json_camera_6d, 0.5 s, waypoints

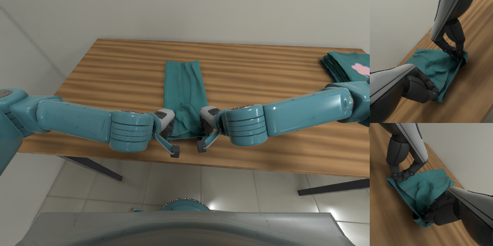R 72 24 482, 0 53 85, -28 -81 51, 0, tips 16 40 125, 22 53 126, 3 50 124. L -57 33 475, 0 53 85, -27 82 -51, 0, tips 13 -42 125, 22 -50 125, 3 -53 125. Base. Head 0 58. Camera 463, 0 -53 -85
{"right": {"position": [0.072, 0.024, 0.482], "rotation": [-0.961, 0.236, -0.145, -0.277, -0.815, 0.509], "gripper": 0.000, "thumb": [0.016, 0.040, 0.125], "index": [0.022, 0.053, 0.126], "middle": [0.003, 0.050, 0.124]}, "left": {"position": [-0.057, 0.033, 0.475], "rotation": [0.962, 0.231, -0.145, -0.272, 0.818, -0.506], "gripper": 0.000, "thumb": [0.013, -0.042, 0.125], "index": [0.022, -0.050, 0.125], "middle": [0.003, -0.053, 0.125]}, "base": [0.000, 0.000, 0.000], "head": [0.001, 1.014]}

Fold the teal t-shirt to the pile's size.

{"right": {"position": [0.072, -0.014, 0.458], "rotation": [-0.961, 0.237, -0.144, -0.277, -0.814, 0.510], "gripper": 0.000, "thumb": [0.020, 0.078, 0.105], "index": [0.019, 0.027, 0.113], "middle": [0.005, 0.039, 0.119]}, "left": {"position": [-0.057, -0.005, 0.452], "rotation": [0.962, 0.230, -0.145, -0.272, 0.818, -0.507], "gripper": 0.000, "thumb": [0.020, -0.076, 0.106], "index": [0.019, -0.028, 0.114], "middle": [0.005, -0.042, 0.119]}, "base": [0.000, 0.000, 0.000], "head": [0.000, 1.014]}
